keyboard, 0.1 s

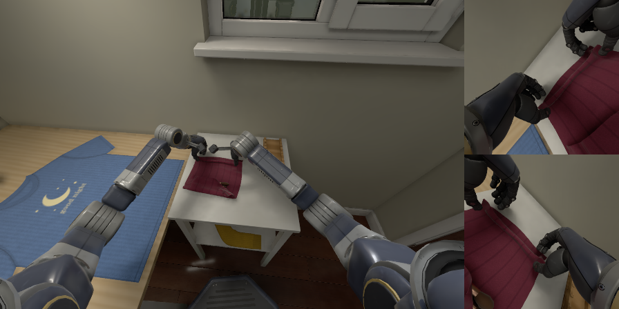R 14 585 491, 0 100 0, -9 0 100, 28, tips 15 26 125, 24 68 125, 6 68 125, -10 40 66, -21 39 60. L -146 584 516, 0 100 0, -42 0 -91, 28, tips 15 -25 125, 21 -68 125, 4 -68 126, -13 -69 122, -28 -70 109. Base. Camera 1422, 0 75 67, 100 0 0

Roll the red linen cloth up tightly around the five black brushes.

R> a1 f5 L> d4 f4 s1 x1
